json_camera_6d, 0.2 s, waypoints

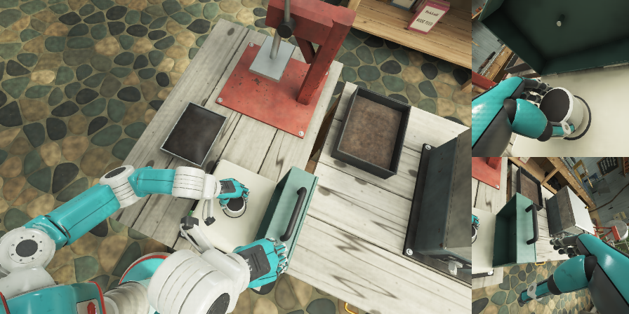R 24 145 387, -5 38 92, 93 -31 18, 63, tips 10 -8 81, 14 69 82, 3 70 83, -8 70 80, -19 69 68. L -2 113 644, 11 57 82, -93 35 -12, 44, tips 10 -4 82, 14 -57 83, 3 -57 83, -8 -53 80, -19 -53 72. Camera 762, 5 -38 -93
{"right": {"position": [0.024, 0.145, 0.387], "rotation": [-0.353, -0.872, 0.338, 0.934, -0.310, 0.175], "gripper": 0.063, "thumb": [0.010, -0.008, 0.081], "index": [0.014, 0.069, 0.082], "middle": [0.003, 0.070, 0.083], "ring": [-0.008, 0.070, 0.080], "little": [-0.019, 0.069, 0.068]}, "left": {"position": [-0.002, 0.113, 0.644], "rotation": [0.349, 0.749, -0.564, -0.931, 0.347, -0.116], "gripper": 0.044, "thumb": [0.010, -0.004, 0.082], "index": [0.014, -0.057, 0.083], "middle": [0.003, -0.057, 0.083], "ring": [-0.008, -0.053, 0.080], "little": [-0.019, -0.053, 0.072]}}

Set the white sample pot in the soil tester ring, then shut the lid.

{"right": {"position": [0.023, 0.144, 0.387], "rotation": [-0.353, -0.873, 0.337, 0.934, -0.311, 0.174], "gripper": 0.063, "thumb": [0.010, -0.008, 0.081], "index": [0.014, 0.069, 0.082], "middle": [0.003, 0.070, 0.083], "ring": [-0.008, 0.070, 0.080], "little": [-0.019, 0.069, 0.068]}, "left": {"position": [-0.003, 0.116, 0.652], "rotation": [0.348, 0.746, -0.568, -0.930, 0.350, -0.110], "gripper": 0.029, "thumb": [0.010, -0.024, 0.079], "index": [0.013, -0.046, 0.082], "middle": [0.003, -0.051, 0.082], "ring": [-0.008, -0.049, 0.080], "little": [-0.019, -0.054, 0.072]}}
